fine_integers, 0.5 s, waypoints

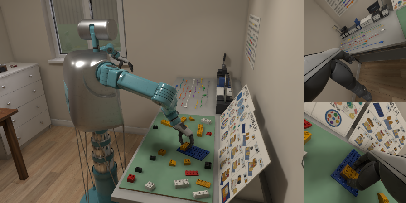R 402 -390 37, 0 0 -100, 45 -89 0, 26, tips 15 25 124, 23 66 125, 6 66 125. L 350 446 276, 0 0 -100, -100 0 0, 96, tips 15 12 123, 21 -106 124, 4 -106 125. Base. Camera -229 -1336 781, 38 84 -39, 90 -43 -3
40200,-38977,3698,30506,7306,1,2566,1512,2527,12387,2306,6608,12497,641,6579,12479,34967,44592,27604,22195,-22211,-1,9600,1513,1197,12310,2121,-10565,12425,411,-10618,12530,0,0,0

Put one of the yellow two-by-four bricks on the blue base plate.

40185,-38963,3857,30502,7318,-26,3279,1529,2134,12422,2311,6915,12551,656,6995,12537,34961,44606,27637,22196,-22213,6,9600,1512,1197,12310,2121,-10564,12425,411,-10618,12530,-11,-14,-3
